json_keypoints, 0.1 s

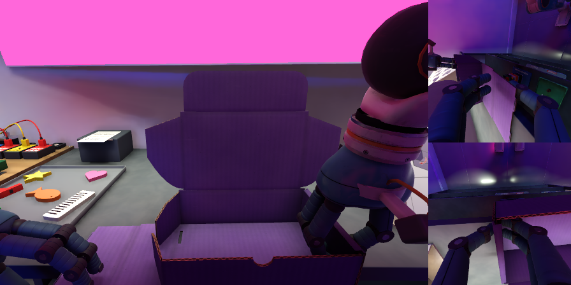R 417 -154 32, 14 4 -99, 0 100 4, 4, tips 0 -12 144, 12 8 145, -12 9 145. L 388 163 11, 1 -84 -54, -2 53 -84, 29, tips 0 23 146, 12 -22 147, -12 -22 147. Base. Head 0 17. Camera 201 0 246, 96 0 -30, 0 -100 0
{"right": {"points": [400.4, -159.0, 151.0, 417.2, -166.3, 31.8, 417.3, -142.6, 32.7], "thumb": [0.0, -12.2, 144.4], "index": [11.5, 8.2, 144.7], "middle": [-11.5, 9.0, 145.3]}, "left": {"points": [386.7, 264.2, 75.4, 387.7, 175.8, -9.3, 388.6, 149.9, 31.7], "thumb": [0.0, 23.3, 145.6], "index": [11.5, -22.5, 147.0], "middle": [-11.5, -22.2, 147.0]}, "base": [0.0, 0.0, 0.000], "head": [-0.001, 0.301]}

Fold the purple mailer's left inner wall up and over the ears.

{"right": {"points": [400.3, -159.0, 150.8, 417.0, -164.4, 31.7, 417.1, -144.4, 32.5], "thumb": [0.0, 6.4, 135.6], "index": [11.5, -7.8, 137.0], "middle": [-11.5, -5.9, 138.5]}, "left": {"points": [388.7, 261.0, 100.1, 389.7, 177.3, 10.7, 390.6, 149.0, 50.7], "thumb": [0.0, 23.7, 145.5], "index": [11.5, -23.1, 147.0], "middle": [-11.5, -22.5, 147.1]}, "base": [0.0, 0.1, 0.000]}
